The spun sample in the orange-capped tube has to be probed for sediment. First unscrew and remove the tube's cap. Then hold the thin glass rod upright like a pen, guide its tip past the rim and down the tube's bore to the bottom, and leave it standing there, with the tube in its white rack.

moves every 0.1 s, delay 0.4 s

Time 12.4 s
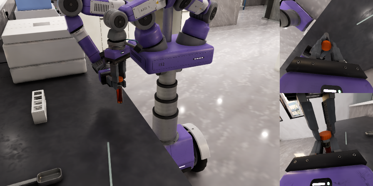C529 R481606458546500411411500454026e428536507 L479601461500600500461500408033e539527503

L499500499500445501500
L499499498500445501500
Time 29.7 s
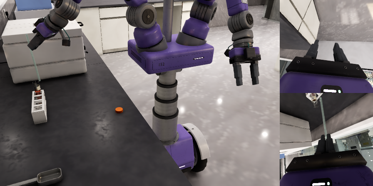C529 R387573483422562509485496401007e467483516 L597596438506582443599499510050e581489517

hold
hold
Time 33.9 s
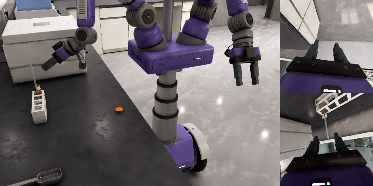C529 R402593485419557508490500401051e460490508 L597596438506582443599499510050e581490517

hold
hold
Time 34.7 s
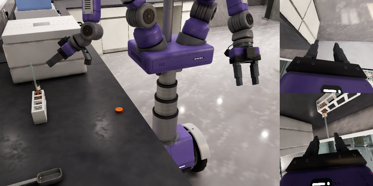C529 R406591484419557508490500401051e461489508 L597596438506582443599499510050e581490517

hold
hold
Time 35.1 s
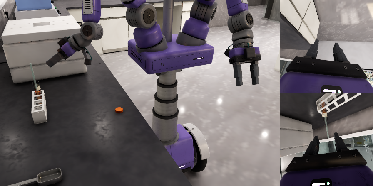C529 R406591484419557508490500401051e461489508 L597596438506582443599499510050e581490517

hold
hold
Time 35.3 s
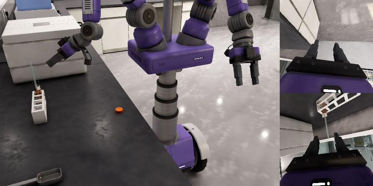C529 R406591484419557508490500401051e461489508 L597596438506582443599499510050e581490517

hold
hold
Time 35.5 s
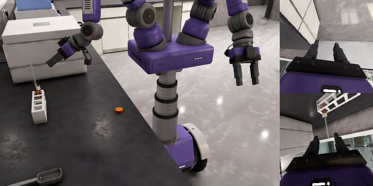C529 R406591484419557508490500401051e461489508 L597596438506582443599499510050e581490517

hold
hold
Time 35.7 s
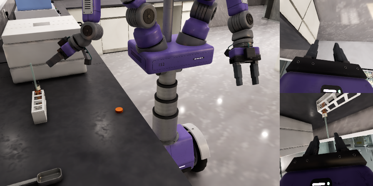C529 R406591484419557508490500401051e461489508 L597596438506582443599499510050e581490517

done
